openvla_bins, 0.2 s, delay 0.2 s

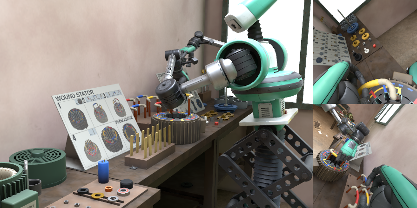R 155 -202 2098, -19 98 -5, -58 -15 -80, 12, tips 17 28 106, 17 66 108, 6 43 74, -10 40 66, -22 39 59. L 131 -37 1881, -3 100 5, -44 4 -90, 1, tips 18 -35 106, 19 -56 108, 6 -45 63, -10 -42 56, -22 -42 51. Base. Camera 1250, 1 -98 -18

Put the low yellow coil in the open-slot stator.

128 128 128 128 128 128 33 128 128 128 128 128 128 128 128 128 128 128 128 128 128 128 128 149 132 128 128 128 0 128 128 128 128 128 128 128 128 128 128 128 128 128 128 128 128 128 128
